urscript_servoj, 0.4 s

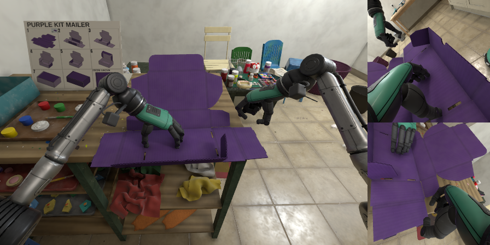R joints 60 30 -16 81 62 -93 -35, 621 -236 854, -4 0 -100, 61 79 -3, 16, tips 16 25 108, 17 69 109, 7 44 71, -10 40 63, -21 40 57. L joints 62 18 -32 82 71 -93 -52, 563 51 816, 0 -1 -100, 0 100 -1, 79, tips 15 1 124, 21 -93 125, 3 -93 124, -12 -95 122, -28 -96 107. Torso joints 156. Base. Head -2 26. Camera 197 -3 1205, 77 -2 -64, -3 -100 1
servoj([1.0540, 0.5260, -0.2753, 1.4085, 1.0786, -1.6222, -0.6053]) # right
rq_move(212) # right
set_thumb([0.016, 0.025, 0.108]) # right
set_index([0.017, 0.069, 0.109]) # right
set_middle([0.007, 0.044, 0.071]) # right
set_ring([-0.010, 0.040, 0.063]) # right
set_little([-0.021, 0.040, 0.057]) # right
servoj([1.0790, 0.3191, -0.5653, 1.4328, 1.2396, -1.6249, -0.9044]) # left
rq_move(45) # left
set_thumb([0.015, 0.001, 0.124]) # left
set_index([0.021, -0.093, 0.125]) # left
set_middle([0.003, -0.093, 0.124]) # left
set_ring([-0.012, -0.095, 0.122]) # left
set_little([-0.028, -0.096, 0.107]) # left
set_torso([0.156])
set_base([0.000, 0.000, 0.0000])
set_head([-0.0279, 0.4486])

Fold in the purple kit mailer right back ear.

servoj([1.2593, 0.3680, -0.4085, 1.0637, 0.8703, -1.4781, -0.4978]) # right
rq_move(170) # right
set_thumb([0.016, 0.015, 0.108]) # right
set_index([0.016, 0.079, 0.108]) # right
set_middle([0.007, 0.044, 0.074]) # right
set_ring([-0.010, 0.040, 0.066]) # right
set_little([-0.021, 0.039, 0.059]) # right
servoj([1.0673, 0.3190, -0.5687, 1.4194, 1.2393, -1.6181, -0.9198]) # left
rq_move(47) # left
set_thumb([0.015, 0.000, 0.125]) # left
set_middle([0.004, -0.093, 0.125]) # left
set_little([-0.027, -0.096, 0.107]) # left
set_base([0.000, 0.000, -0.0001])
